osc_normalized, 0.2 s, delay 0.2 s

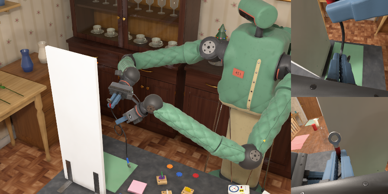R 791 -422 437, 94 14 -30, 15 -99 2, 8. L 785 -385 355, 26 -75 -61, -96 -14 -24, 4. Camera 1800 454 1289, -71 -48 -52, -57 82 1

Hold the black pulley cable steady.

[0.000, 0.000, 0.000, 0.000, 0.000, 0.000, 1.00, 0.000, 0.000, 0.000, 0.000, 0.000, 0.000, 1.00]
